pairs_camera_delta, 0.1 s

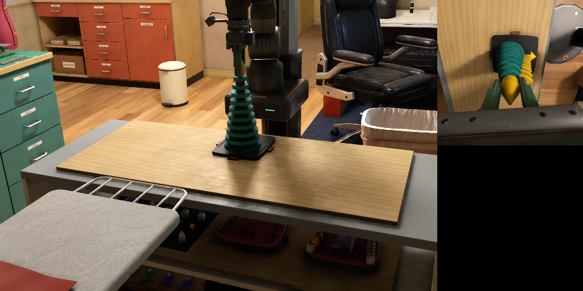R 63 -225 1559, 5 92 38, 29 -38 88, 30. Base. Camera 662, -5 -92 -38

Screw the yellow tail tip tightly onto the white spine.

position x=+0 y=-1 z=+0 rotation rx=+1.4 ry=+24.9 rz=+10.3 grip=-30 | base forward=+0 left=+0 turn_left=+0.0
